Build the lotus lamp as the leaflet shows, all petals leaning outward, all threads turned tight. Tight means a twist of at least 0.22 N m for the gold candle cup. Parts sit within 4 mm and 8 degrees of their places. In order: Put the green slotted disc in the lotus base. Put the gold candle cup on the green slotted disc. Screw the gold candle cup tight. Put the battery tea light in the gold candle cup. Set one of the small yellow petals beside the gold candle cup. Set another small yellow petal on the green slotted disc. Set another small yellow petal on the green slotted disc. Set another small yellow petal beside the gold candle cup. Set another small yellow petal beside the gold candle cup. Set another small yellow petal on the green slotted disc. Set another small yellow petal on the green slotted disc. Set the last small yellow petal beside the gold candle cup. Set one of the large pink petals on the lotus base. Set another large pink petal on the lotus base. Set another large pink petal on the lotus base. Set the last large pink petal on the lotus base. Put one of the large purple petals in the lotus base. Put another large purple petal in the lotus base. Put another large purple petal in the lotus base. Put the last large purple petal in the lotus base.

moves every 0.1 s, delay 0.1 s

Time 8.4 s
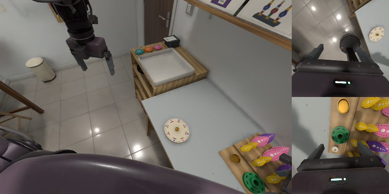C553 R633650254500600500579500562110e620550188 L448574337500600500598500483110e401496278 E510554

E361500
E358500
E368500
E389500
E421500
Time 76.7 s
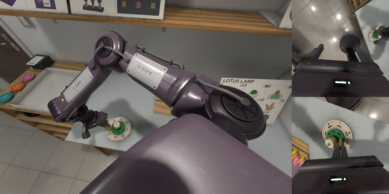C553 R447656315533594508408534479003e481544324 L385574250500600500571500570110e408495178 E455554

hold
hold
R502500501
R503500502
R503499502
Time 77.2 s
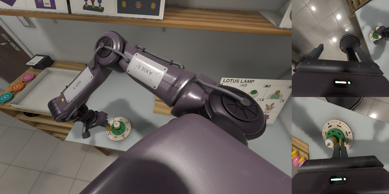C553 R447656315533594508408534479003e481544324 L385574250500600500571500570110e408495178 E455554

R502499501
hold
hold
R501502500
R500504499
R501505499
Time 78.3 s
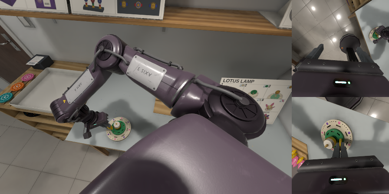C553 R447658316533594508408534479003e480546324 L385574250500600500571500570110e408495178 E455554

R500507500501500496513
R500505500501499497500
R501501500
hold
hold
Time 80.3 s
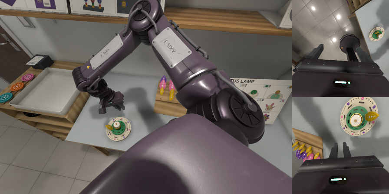C553 R470641337531595504405531500016e504531340 L385574250500600500571500570110e408495178 E455554

R543506536500540511500
R543506535499541510500
R543506535497542509500e573523503
R543505536495542507500e565527496
R543505536493541506500e552521491
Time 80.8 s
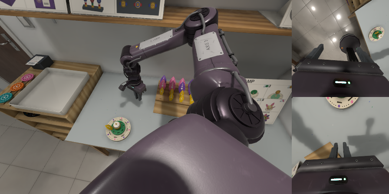C553 R493644357507599485430515569016e546538349 L385574250500600500571500570110e407495178 E455553

R542505536491541505500e537513490
R542505535489541503500
R542504535487540501500
R541504535487536501500
R538505532489527500500
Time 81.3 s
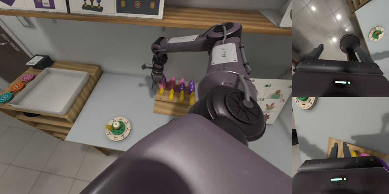C553 R516647378483593469497531595016e567546344 L385574250500600500571500570110e407495178 E455554

R534505529493517499500
R528505524497509499500
R524506519499503500500
R517506513
R510506507
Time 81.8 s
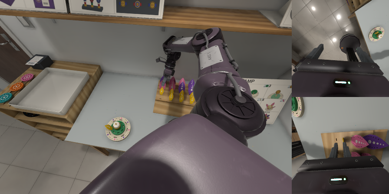C553 R533651392475590464519541589016e558552347 L385574250500600500571500570110e407495177 E455554

R505503502
hold
hold
R500499498
R500501498
R497509494
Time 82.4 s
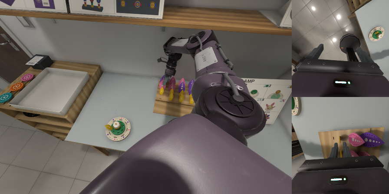C553 R535652393475590465518540590016e554554348 L385574250500600500571500570110e407495178 E455554

R495517490
R494520489
R494519490
R496513492
R498507495
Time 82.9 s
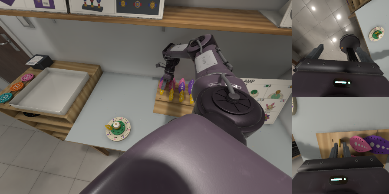C553 R532662390475590465518540590016e555558347 L385574250500600500571500570110e407495178 E455554

R499502497
hold
hold
R500499498500500500484
hold
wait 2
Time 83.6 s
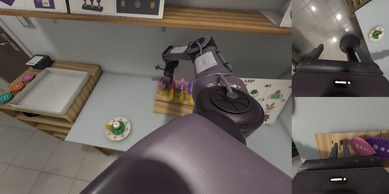C553 R532664389475590465518540590016e556559347 L385574250500600500571500570110e407495178 E455554

hold
hold
hold
hold
R500495500
R500491500
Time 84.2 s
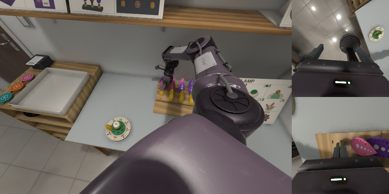C553 R532664389475590464518541589003e555559347 L385574250500600500571500570110e407495178 E455554

R501487500
R500485497
R493481488
R484477476500499500500
R475477467503494501500
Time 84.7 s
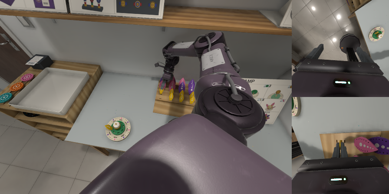C553 R530656386475590465518540590003e561554346 L385574250500600500571500570110e407495177 E455554

R467479461506487502500
R462481458510474503500
R460484458514463503500
R459485459516457503500
R460486459515453502500e483491508
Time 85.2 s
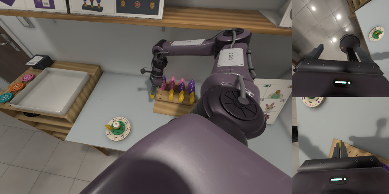C553 R510646365486595474473522594003e573549341 L385574250500600500571500570110e407495178 E455554

R461486459513452500500e468488513
R460486460511452498500
R461486459509451496500
R460485459508450495500e435479513
R460485460506451493500e423474506
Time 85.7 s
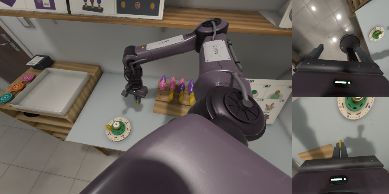C553 R488639343505600492407508536003e556544348 L385575250500600500571500570110e407496178 E455554

R461485460504452491500e419478497
R463487461502454489500e419484487
R464488462500456488500e421483477
R465495463499459488500e423483466
R466504465498462488500e427492458
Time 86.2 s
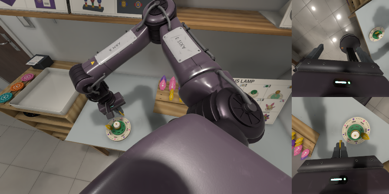C553 R466632322524596510417526450003e513532344 L385574250500600500571500570110e408496178 E455554

R470518469498469489500e437502456
R477533475498479493500e449510458
R485539484498489496500e465517469
R493537492499496499500
R498531496
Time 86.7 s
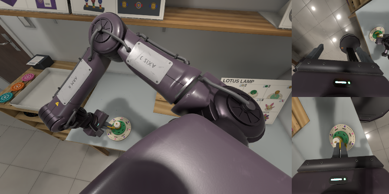C553 R453647310534592519450535420003e482534323 L386575251500600500571500570110e408496179 E455554

R500524499
R501514500
R501505499
R501500499
hold
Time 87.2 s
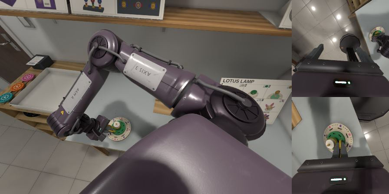C553 R452656309533592519450534420003e478542321 L385575250500600500571500570110e408496178 E455554

hold
R502501500
R502503500
R501505500
R501505500
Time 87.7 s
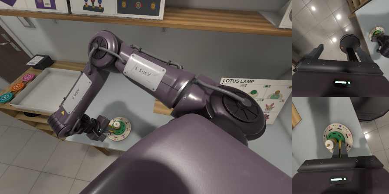C553 R452657309533592519450534420003e478542321 L385575250500600500571500570110e408496178 E455554

R501503500
R502501500
hold
hold
R501500500
R501504499502500499500
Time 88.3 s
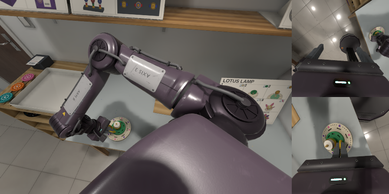C553 R452659309533593519450534420003e478544320 L385575250500600500571500570110e408496178 E455554

R501507498504500498513
hold
hold
R502500500500500500500
R501499500
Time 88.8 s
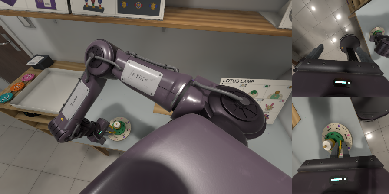C553 R452661308535591523451538422016e476546318 L386575250500600500571500570110e408496178 E455554

R499494499
R497487497
R495482495
R495478496
R503474502
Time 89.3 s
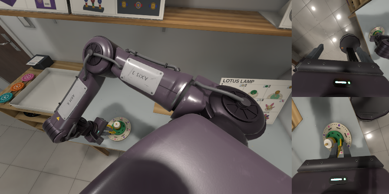C553 R450656307535591523451538422016e476543317 L385575250500600500571500570110e408496178 E455554

R514472510500501500500
R529478521501506502500
R540486529501512505500e537483537
R546494533502524509500e550488543
R548499534502535511500e563494545
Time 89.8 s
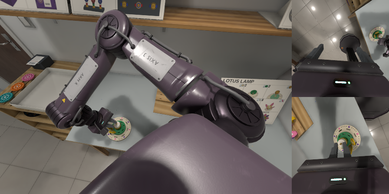C553 R461644315533592521442537427016e488533329 L386575251500600500571500570110e408496179 E455554

R548502534502542512500e572501541
R547504533502546511500e577505533
R547504532500548509500e580508523
R547503533499548508500e580510512
R545504532498547506500e578518503
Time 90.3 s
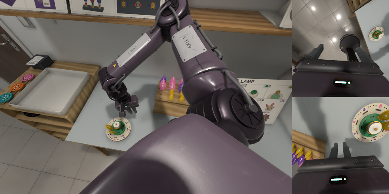C553 R486645333522598501403522495016e528533348 L385574250500600500571500570110e407496178 E455554

R544504531497546504500e575527495
R546503532495547501500e565528488
R547503533494548499500e551518485
R546503533493547497500
R546502533491547496500
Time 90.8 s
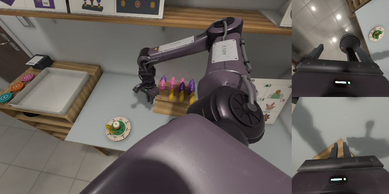C553 R511647352507598480436520574016e567544344 L385574250500600500571500570110e407495178 E455554

R545503532490545494500
R545502532490541493500
R542503531492531494500
R538504528495519496500
R532504523498509497500
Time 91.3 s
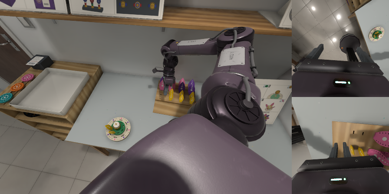C553 R536649370493592462510538592016e574548340 L385574250500600500571500570110e407496178 E455554

R526504519e483501508
R518505513e485501508
R512505508501500500500e489502505
R507504503
hold
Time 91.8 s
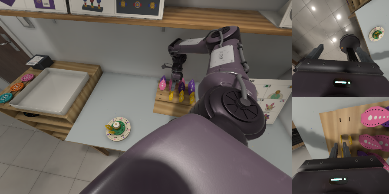C553 R549652380492592461518540590016e568549344 L385574250500600500571500570110e407496178 E455554

hold
R500499498500500500500
hold
hold
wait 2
R499498497
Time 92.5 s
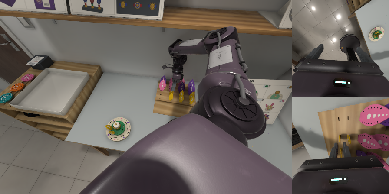C553 R550653380492592461518540590016e567550344 L385575250500600500571500570110e407496178 E455554

R498498496
hold
hold
hold
R499509495
R498519491500501500500
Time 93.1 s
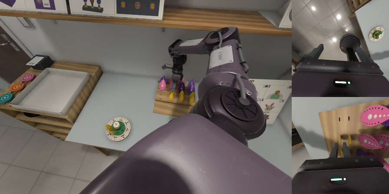C553 R549653380492592461518540590016e568549344 L385575250500600500571500570110e407496178 E455554

R498521489
R498519489500500500500e500513499
R499514492
R500508495
hold
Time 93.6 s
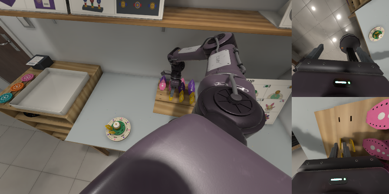C553 R548663375492591460519541589016e568554343 L385574250500600500571500570110e407496178 E455554

hold
hold
R500499498500500500484
hold
hold
hold
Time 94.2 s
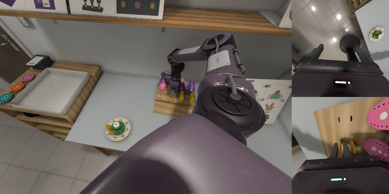C553 R548664375492591460519541589010e568555343 L385574250500600500571500570110e407496178 E455554

hold
hold
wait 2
R500495499
R500491499
R500487499
